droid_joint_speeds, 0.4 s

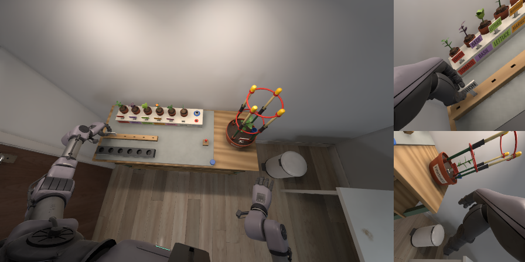R joints -43 22 133 150 47 -160, 281 -313 171, 24 -51 -83, 97 11 21, 96, tips 15 -12 123, 26 105 124, 5 106 125, -16 106 122, -40 102 103. L joints 5 49 53 81 -36 -42, 413 677 102, 8 0 -100, -99 -7 -8, 9, tips 15 -34 124, 21 -58 126, 5 -59 125, -11 -40 66, -27 -37 59. Torso joints 674. Base. Camera 217 14 923, 39 9 -92, 23 -97 0

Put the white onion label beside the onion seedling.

[0.00, 0.00, 0.00, 0.00, 0.00, 0.00, 0.00, 0.000, 0.000, 0.000, 0.000, 0.000, 0.000, 0.000, 0.000, 0.000, 0.000, 0.000, 0.000, 0.000, 0.000, 0.000, 0.07, -0.04, -0.11, 0.03, -0.01, -0.12, 1.00, 0.000, -0.005, 0.000, -0.001, 0.010, -0.002, 0.000, 0.011, 0.000, 0.000, 0.000, 0.000, 0.000, 0.000, 0.000, 0.000, 0.000, 0.000, 0.000]
